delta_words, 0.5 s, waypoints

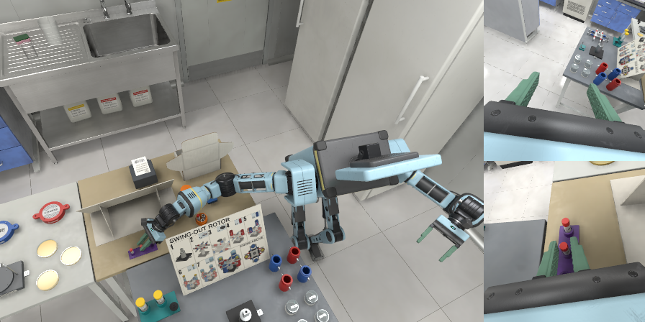R -393 1432 635, -63 64 -44, -58 0 82, 21. L 741 1109 499, -68 49 -55, -63 0 78, 81. Base. Camera 1483, 4 78 62, 100 -5 0

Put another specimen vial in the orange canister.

R right 1 up 18 tipaway 0 close 14 L right 0 B499500500
